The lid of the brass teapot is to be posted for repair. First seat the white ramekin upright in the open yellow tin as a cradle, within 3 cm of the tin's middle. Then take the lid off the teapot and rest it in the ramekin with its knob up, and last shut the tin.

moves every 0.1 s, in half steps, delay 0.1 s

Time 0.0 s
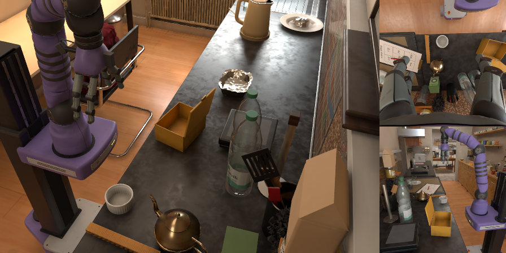C542 R446627415500600500533500594126t518426647i518574647m482574647r482426647e401602474

hold
R500514500500502500500t500506500i500494500m500494500r500506500
R500538500500504500500t500512500i500489500m500489500r500511500
R500562500500506500500t500511500i500489500m500489500r500511500
R500580500500508500500t500507500i500494500m500494500r500506500
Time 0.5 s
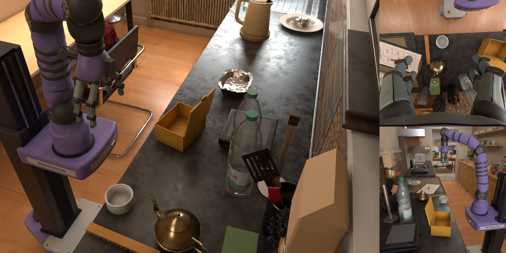C542 R446632415500600500535500594114t518435647i518565647m482565647r482435647e400601475

R501592498500508500500t500504502i500490502m500490502r500510502
R501600498500508500500t500496500i500499500m500499500r500501500
R501604498498510499500t500499499i500499499m500499499r500501499
R501606498498510499500t500502499
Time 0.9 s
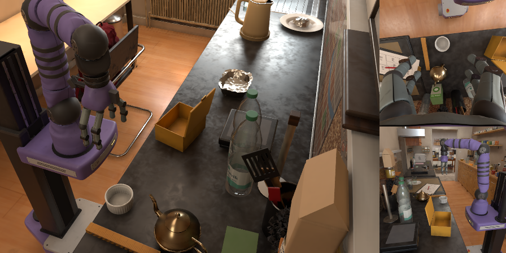C542 R446654415499600500541500591105t518437648i518558648m482558648r482442648e396601479

R501606498500510500500t500506500i500494500m500494500r500506500
R501606498500510500500t500518501i500475501m500475501r500525501
R501604498500508500500t500500499i500501500m500501500r500499500
R501604498498508499500t500496499
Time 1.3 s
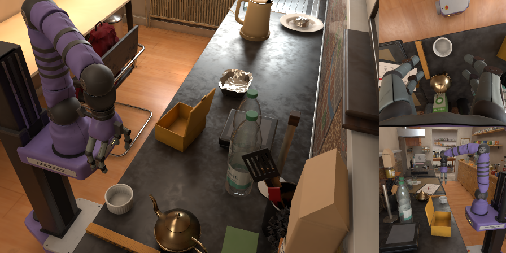C542 R447678414499600500548500588081t518449648i518546648m482546648r482454648e396601479

R501598498498508499500
R500588500501508498500
R500572500t500499500
R498556499
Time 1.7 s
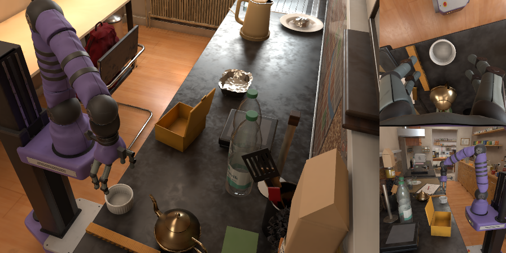C542 R447699414500600501553499585101t518442647i518558647m482558647r482442647e400602475

R497536501
R500518500
R500506500
hold
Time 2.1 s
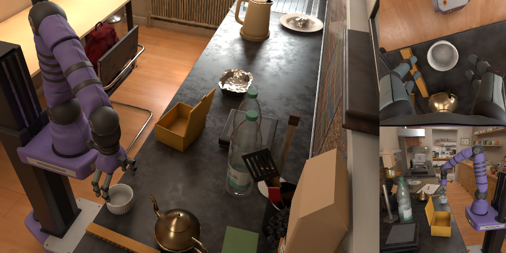C542 R447706414500600500553500585101t518441647i518559647m482559647r482441647e403602472

hold
hold
R500502500
R500518500
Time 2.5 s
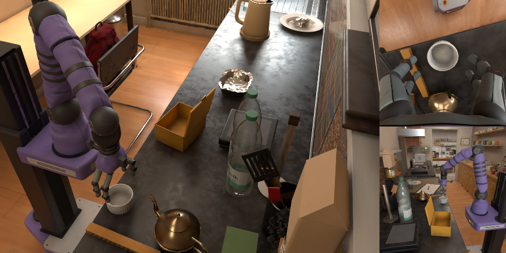C542 R447706414500600500553500585102t518441647i518559647m482559647r482441647e403602472

R501536498
R503548499
R502556501t500504500i500498500m500498500r500502500
R502550501t500510500i500492500m500492500r500508500
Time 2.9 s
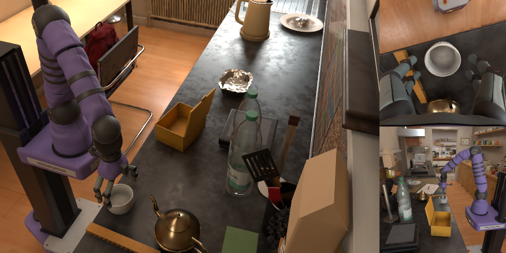C542 R447715414500600500553500585101t518441647i518559647m482559647r482441647e406603469

R501542498t500513500i500489500m500489500r500511500
R501528498t500509500i500489500m500489500r500511500
R500518500t500505500i500489500m500489500r500511500
R499508502t500493500i500499500m500499500r500501500
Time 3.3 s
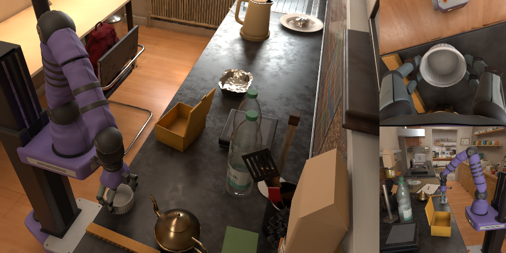C542 R447723414500600500553499585078t518453647i518547647m482548647r482453647e410605464

Rt500500501i500491500m500490500r500509500
R500502500t500509500i500481498m500480498r500520498
Rt500515500i500475497m500474497r500526497
Rt500513499
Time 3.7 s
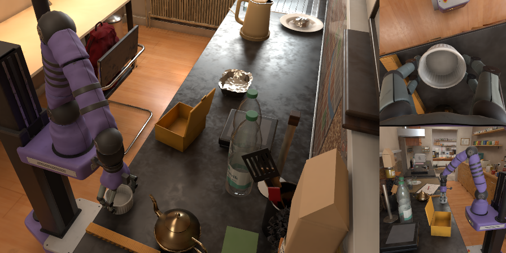C542 R447724414500600500553500585075t519452647i518543647m482544647r482454647e411605464

Rm500477497r500526497
Rm500478497
hold
R500498500
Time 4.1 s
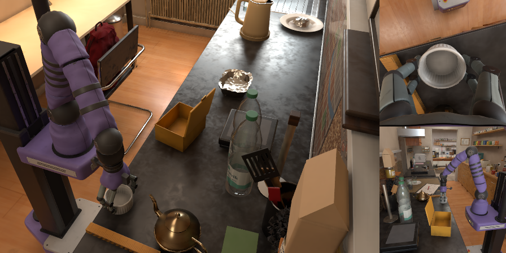C542 R447724414500600500553500585074t519453647i518543647m482543647r482454647e411605464

R500484500
R500468500
R499448502
R502432505
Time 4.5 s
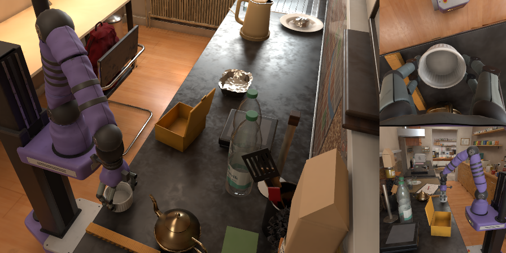C542 R447720414500600500553500585074t519453647i518543647m482543647r482454647e409605465

R509416518
R520412534
R532426555
R541446572
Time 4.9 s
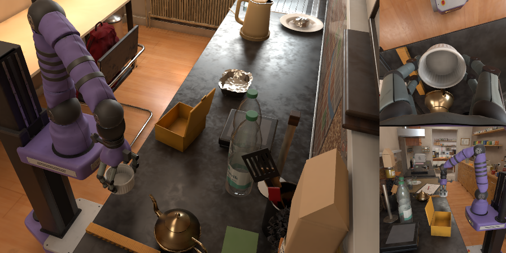C542 R450702420500600500553500585074t519453647i518543647m482543647r482454647e402602474

R547468584
R549486589
R550496590
R552498591
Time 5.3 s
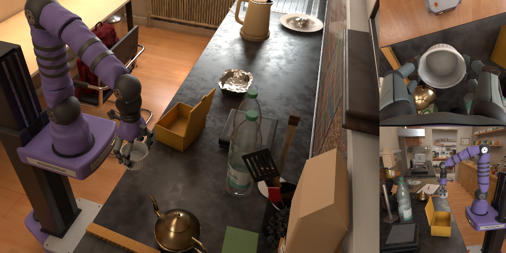C542 R461696438500600500553500585074t519453647i518543647m482543647r482454647e397601481

R551498593
R549498592
R550498590
R550500590
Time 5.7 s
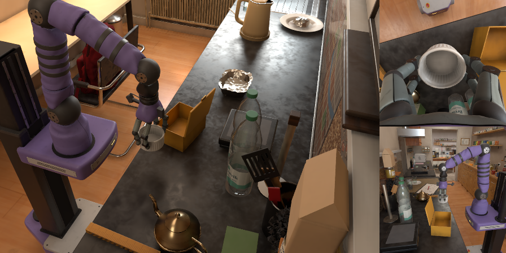C542 R472696459500600500553500585074t519453647i518543647m482543647r482454647e399601484

R549500592
R549498592
R550498590
R551500588
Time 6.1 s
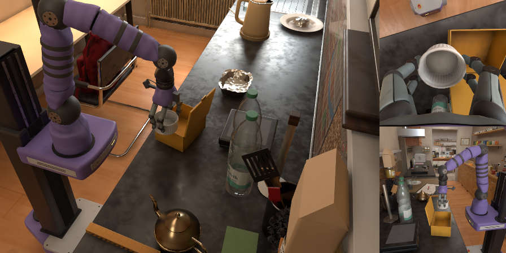C542 R482696477500600500553500585074t519453647i518543647m482543647r482454647e405602484

R546504581
R537508571
R526516552
R518524533
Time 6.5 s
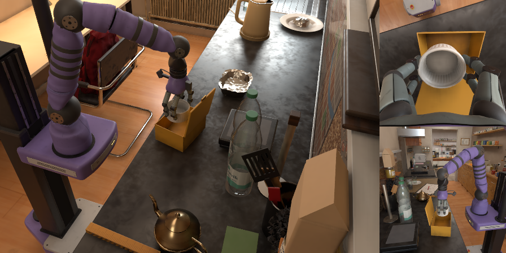C542 R493697497500600500553500585074t519453647i518543647m482543647r482454647e416604484

R509518513
R503510504
hold
hold
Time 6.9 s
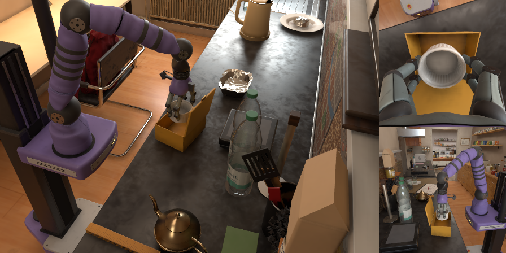C542 R495701500500600500553500585074t519453647i518543647m482543647r482454647e420605484

hold
R500514500
R500534500
R500548500
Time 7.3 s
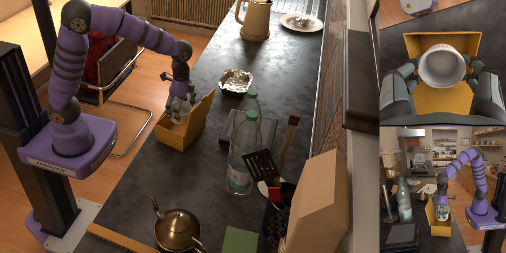C542 R495704500500600500553500585074t519453647i518543647m482543647r482454647e421605484

R500554500
R500556500
R500552500500502500500
R500544500
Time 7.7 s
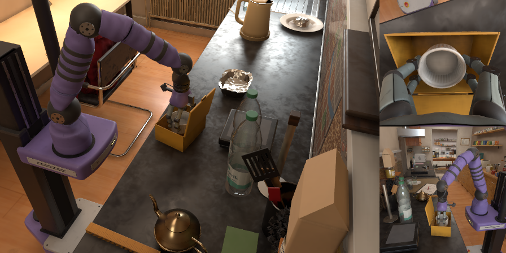C542 R495716500500600500553500585074t519453647i518543647m482543647r482454647e427608484

R500532500
R500522500
R500514500t500509500i501483498m501483498r501520498
Rt500503500i500494500m500494500r500507500
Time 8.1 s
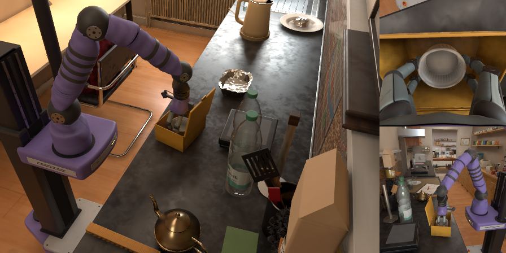C542 R496723500500600500554500584074t519453647i518543647m482543647r482454647e431610483

R500502500t500499500i500501500m500501500r500499500
Rt500499500i500501500m500501500r500499500
Rt500498500i500502500m500502500r500499500
Rt500498500i500502500m500502500r500498500
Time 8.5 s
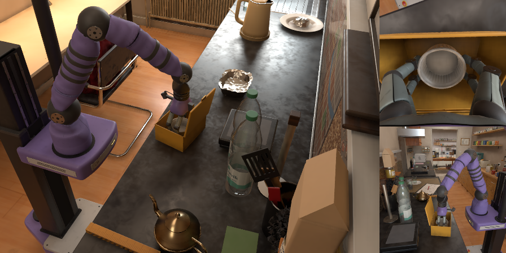C542 R496724500500600500554500584078t519451647i518545647m482545647r482452647e432610483

Rt500494500i500507500m500507500r500495500
Ri500509500m500508500r500494500
Rt500498500i500507500r500496500
hold
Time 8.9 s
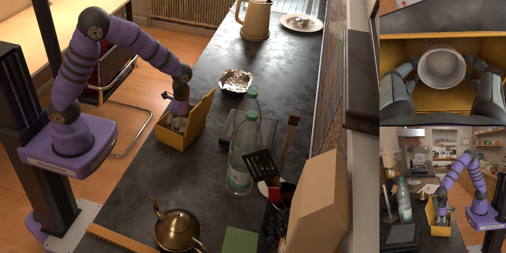C542 R496724500500600500554500584091t519445647i518552647m482552647r482447647e432610483

hold
hold
hold
hold
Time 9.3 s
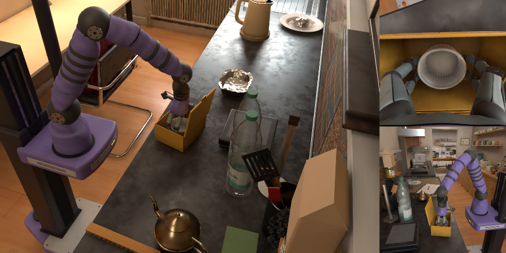C542 R496724500500600500554500584091t519446647i518554647m482554647r482446647e432610483

R500480500
R500458500
R498438499
R497422496t500504500i500498500m500498500r500503500
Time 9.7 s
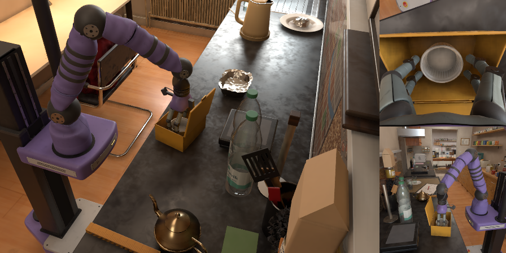C542 R496719500500600500554500584091t519446647i518554647m482554647r482446647e429609484

R494408488t500509500i500492500m500492500r500508500
R489404477t500512500i500489500m500488500r500512500
R478416452496500498500i500489500m500488500r500512500
R468436427495502496500i500488500m500488500r500512500
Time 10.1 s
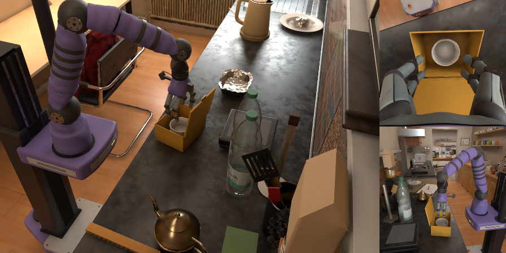C542 R494700497500600500554500584077t519455647i518547647m482547647r482453647e419605484

R462456411494502490500t500503500i500488500m500488500r500512500
R464472403492502489500t500504500i500488500m500488500r500512500
R472480400492504489500t500508500i500488500m500488500r500512500
R482484397492504489500t500512500i500489500m500490500r500510500
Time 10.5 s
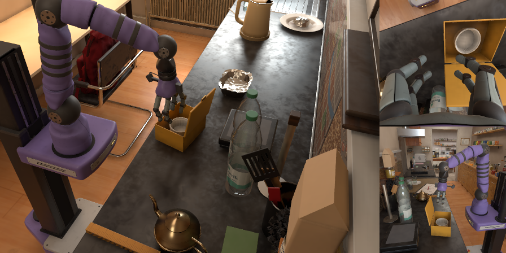C542 R486689476508600495555500583054t519462647i518532647m482531647r482469647e403601485

R492488395490502489500t500512500i500494500m500494500r500505500
R501490394490502489500t500503499i500497499m500497499r500503499
R510492394490504489500t500507498i500488497m500488497r500512497
R515494394491504487500t500502500i500499500m500499500r500501500
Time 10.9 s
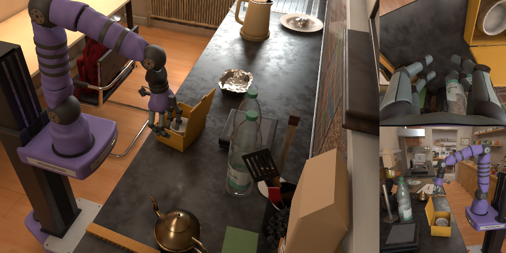C542 R485686452517598488557500582035t519472647i518524646m482523646r482477646e399601484

R516494395491502487500t500508498i500492498m500492498r500508498
R517494393490502489500t500500501i500504501m500504501r500496501
R519494394490504489500t500501500m500504501
R518494396491504487500
